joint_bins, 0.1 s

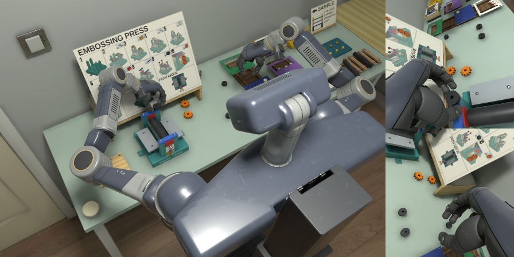R joints 72 79 -65 92 96 -82 -28, 483 -312 201, 0 0 -100, 70 71 0, 22, tips 15 28 124, 24 65 125, 6 66 125, -10 40 66, -22 40 59. L joints 26 81 -75 61 107 -76 -41, 562 52 146, -16 -6 -99, -26 97 -1, 28, tips 16 -25 124, 24 -68 125, 6 -68 125, -10 -42 59, -22 -40 54. Torso joints 529. Base. Camera -208 359 1124, 50 -31 -81, -52 -85 0

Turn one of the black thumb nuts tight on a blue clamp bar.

128 128 128 128 128 128 128 60 128 128 128 128 128 128 128 128 128 128 128 128 128 128 128 132 128 126 140 120 136 131 77 128 128 128 128 128 128 128 128 128 128 128 128 128 128 128 128 128 128 128
